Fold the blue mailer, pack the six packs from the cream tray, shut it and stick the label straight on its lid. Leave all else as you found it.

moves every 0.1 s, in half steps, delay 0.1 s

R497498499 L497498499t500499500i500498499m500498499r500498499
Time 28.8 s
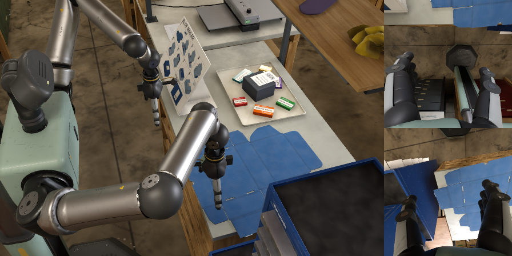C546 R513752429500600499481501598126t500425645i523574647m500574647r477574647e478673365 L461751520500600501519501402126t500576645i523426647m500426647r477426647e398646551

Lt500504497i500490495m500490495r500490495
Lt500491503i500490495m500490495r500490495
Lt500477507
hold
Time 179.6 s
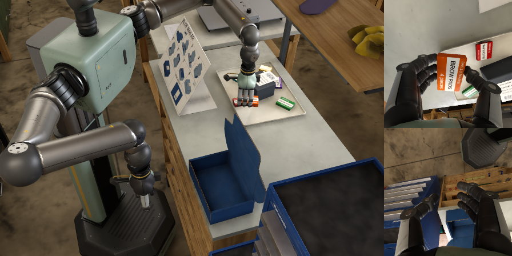C546 R458762422500600500483500598037t500472645i523526646m500526647r477527647e398670386 L551774556500600497510503599048t500539645i523473646m500473647r477473647e517681619

L387498431499474503500e517494463
L390498432499474503500e522498451
L394500434499474503500e524500436
L394498431499476503500e525486422
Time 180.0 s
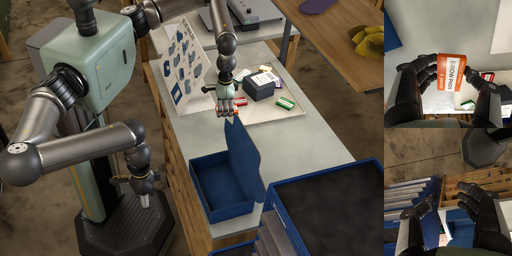C546 R458762422500600500483500598037t500472645i523526646m500526647r477527647e398670386 L528774540501600497491503600048t500539645i523473646m500473647r477473647e520678611

L404498428501476502500e525474403
L430498416500482500500e521480389
L463498401498490501500e513490384
L494500387
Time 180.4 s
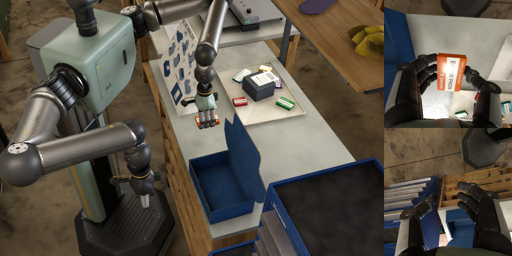C546 R458762422500600500483500598037t500472645i523526646m500526647r477527647e398670386 L509773524502600497475503597048t500539645i523473646m500473647r477473647e525674591

L516500380
L522498379
L524498379e484504390
L526498378e475506386
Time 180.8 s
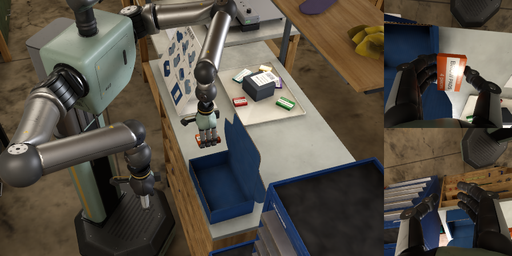C546 R458762422500600500483500598037t500472645i523526646m500526647r477527647e398670386 L511774498501600497473503596048t500539645i523473646m500473647r477473647e526675566

L527498380e468508391
L526498378e459514387
L528502382e450516388
L524514398e447524399
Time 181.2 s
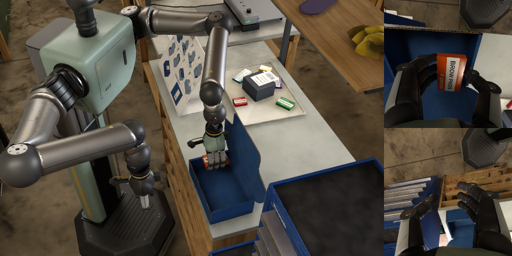C546 R458762422500600500483500598037t500472645i523526646m500526647r477527647e398670386 L517774471500600497473503596048t500539645i523473646m500473647r477473647e519676542

L520530417e449538414
L512556450e463552440
L506576480e481562465
L503584498
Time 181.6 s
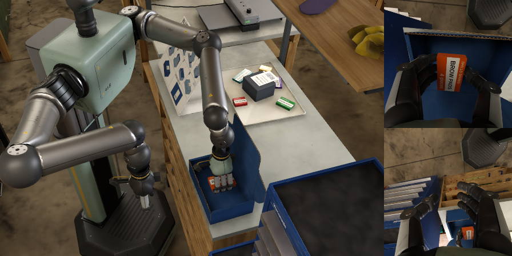C546 R458762422500600500483500598037t500472645i523526646m500526647r477527647e398670386 L522781452500600497473503596048t500539645i523473646m500473647r477473647e509683523

L500580504
L499570506
L499556503
L499530503
